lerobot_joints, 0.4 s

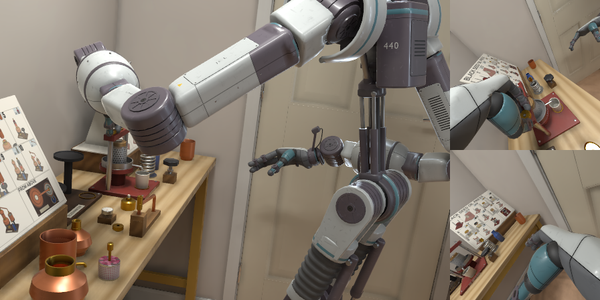R joints -27 13 4 123 56 -30 33, 390 -166 68, 37 83 -42, 87 -46 -16, 119, tips 21 -14 152, 30 130 154, 6 130 154. L joints 37 51 -27 99 81 -70 -39, 641 302 207, 2 -3 -100, -48 88 -4, 18, tips 23 -38 153, 33 -75 154, 8 -76 154. Torso joints 555. Base. Camera -663 1419 634, 59 -76 -26, -77 -63 11
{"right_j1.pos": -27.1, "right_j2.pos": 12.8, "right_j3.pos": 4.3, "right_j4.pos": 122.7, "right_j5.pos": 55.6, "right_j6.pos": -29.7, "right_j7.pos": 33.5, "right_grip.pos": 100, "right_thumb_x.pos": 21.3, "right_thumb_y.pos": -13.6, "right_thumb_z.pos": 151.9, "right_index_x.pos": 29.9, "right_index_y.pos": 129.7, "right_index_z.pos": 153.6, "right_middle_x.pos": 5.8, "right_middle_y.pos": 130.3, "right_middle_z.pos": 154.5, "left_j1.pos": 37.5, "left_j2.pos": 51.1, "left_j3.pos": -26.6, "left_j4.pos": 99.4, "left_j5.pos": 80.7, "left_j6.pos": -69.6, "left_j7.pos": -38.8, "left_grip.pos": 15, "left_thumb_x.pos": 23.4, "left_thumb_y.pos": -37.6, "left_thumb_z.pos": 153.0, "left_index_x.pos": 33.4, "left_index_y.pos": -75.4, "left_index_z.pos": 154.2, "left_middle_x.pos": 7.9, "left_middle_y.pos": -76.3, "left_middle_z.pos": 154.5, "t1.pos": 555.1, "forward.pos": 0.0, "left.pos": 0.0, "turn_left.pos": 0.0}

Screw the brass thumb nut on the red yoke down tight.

{"right_j1.pos": -27.1, "right_j2.pos": 12.9, "right_j3.pos": 4.3, "right_j4.pos": 122.7, "right_j5.pos": 55.6, "right_j6.pos": -29.7, "right_j7.pos": 33.4, "right_grip.pos": 100, "right_thumb_x.pos": 21.2, "right_thumb_y.pos": -13.5, "right_thumb_z.pos": 151.9, "right_index_x.pos": 30.0, "right_index_y.pos": 129.5, "right_index_z.pos": 153.6, "right_middle_x.pos": 5.7, "right_middle_y.pos": 130.2, "right_middle_z.pos": 154.5, "left_j1.pos": 39.9, "left_j2.pos": 50.0, "left_j3.pos": -27.8, "left_j4.pos": 96.4, "left_j5.pos": 84.8, "left_j6.pos": -73.8, "left_j7.pos": -47.5, "left_grip.pos": 3, "left_thumb_x.pos": 15.5, "left_thumb_y.pos": -61.6, "left_thumb_z.pos": 144.0, "left_index_x.pos": 31.6, "left_index_y.pos": -64.5, "left_index_z.pos": 150.6, "left_middle_x.pos": 8.1, "left_middle_y.pos": -65.4, "left_middle_z.pos": 150.1, "t1.pos": 555.1, "forward.pos": 0.0, "left.pos": 0.0, "turn_left.pos": 0.0}
